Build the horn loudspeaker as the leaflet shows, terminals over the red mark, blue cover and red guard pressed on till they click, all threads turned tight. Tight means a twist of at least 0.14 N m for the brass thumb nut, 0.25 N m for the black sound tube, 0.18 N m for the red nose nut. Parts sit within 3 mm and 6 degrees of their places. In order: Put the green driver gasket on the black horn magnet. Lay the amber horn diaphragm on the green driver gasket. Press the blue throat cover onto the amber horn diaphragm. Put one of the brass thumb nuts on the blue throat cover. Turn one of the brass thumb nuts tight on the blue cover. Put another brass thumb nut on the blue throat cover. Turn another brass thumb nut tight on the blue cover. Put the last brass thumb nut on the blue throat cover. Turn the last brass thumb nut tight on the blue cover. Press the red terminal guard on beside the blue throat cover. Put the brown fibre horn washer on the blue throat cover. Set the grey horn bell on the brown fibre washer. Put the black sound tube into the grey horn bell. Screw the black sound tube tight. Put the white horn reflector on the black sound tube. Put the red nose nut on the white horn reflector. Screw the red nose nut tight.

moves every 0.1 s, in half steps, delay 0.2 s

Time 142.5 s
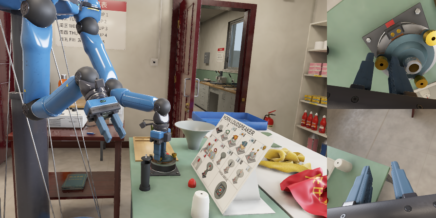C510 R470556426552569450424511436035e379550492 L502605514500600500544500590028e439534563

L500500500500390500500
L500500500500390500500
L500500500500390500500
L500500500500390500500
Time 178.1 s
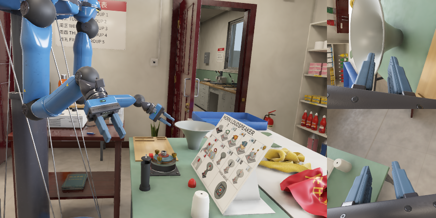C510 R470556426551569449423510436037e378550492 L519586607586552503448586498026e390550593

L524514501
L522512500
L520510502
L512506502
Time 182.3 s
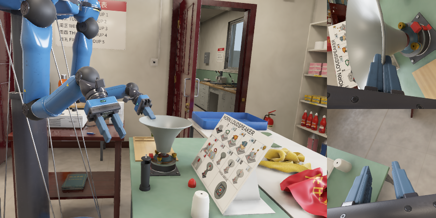C510 R470556426551570449423510436037e378550492 L492568545554553435468585542005e382549597

L500496500496500497500
hold
hold
hold
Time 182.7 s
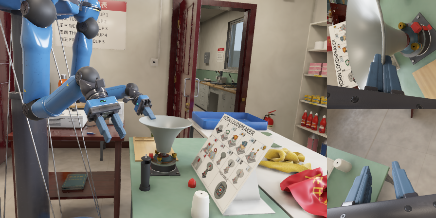C510 R470556426551570449423510436037e378550492 L492568545555552434469585541005e382549597

hold
hold
L498496500
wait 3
L500502498498500498500
L501508496499500496500
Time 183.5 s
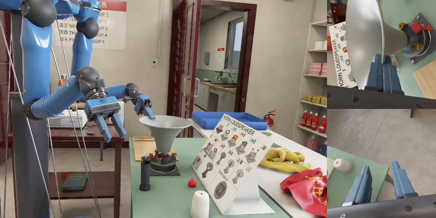C510 R470556426551570449423510436037e378550492 L491568545555552434469585541005e381549597

L498512498
L498512500
L500516500
L500518500
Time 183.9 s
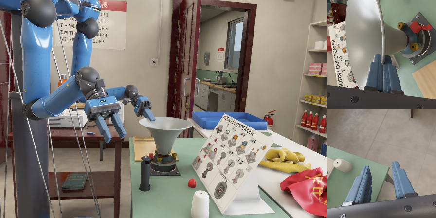C510 R470556426551570449423510436037e378550492 L491570544555551434470586542005e381549597

L500510500
hold
hold
L500500500500500500517
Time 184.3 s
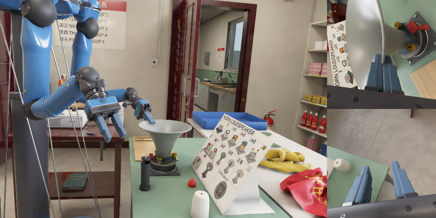C510 R470556426551570449423510436037e378550492 L492573544555551434470586541005e381549597

hold
hold
hold
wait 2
R504506513500496500517 L493492507
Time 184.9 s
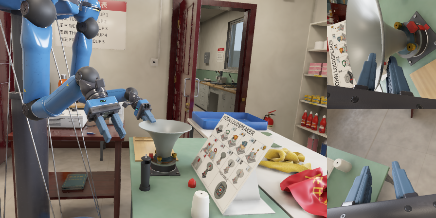C510 R470556426551570449423510436037e378550492 L492573544555551434470586542022e381549597

R509518536500490502500 L480482519
R517530560499484504500 L473474534500498502500
R523540580497476504500 L469470543499494504500
R527546591497472504500 L481472557493480515500
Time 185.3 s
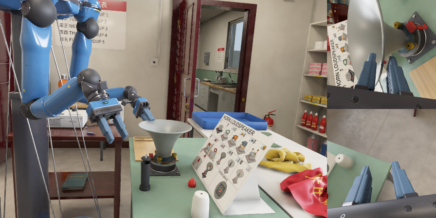C510 R473559433553570453428509431037e375550493 L488570548555551435469586541022e377548597

R527548595497472504500 L498480573482458531500
R529550595497472504500 L512484584474440542500
R531550595497470504500 L520486589471432545500
R529550595497470504500 L521486590470430541500
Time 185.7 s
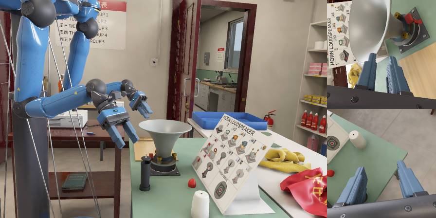C510 R479570453560571462443504418054e368549491 L487565564561556445443580519022e372547593

R527548595498470502500 L521486590469428537500
R524544586498474502500 L519484591465424532500
R521536571498478502500 L519484591464422528500
R513522547498486500500 L519484591465422524500
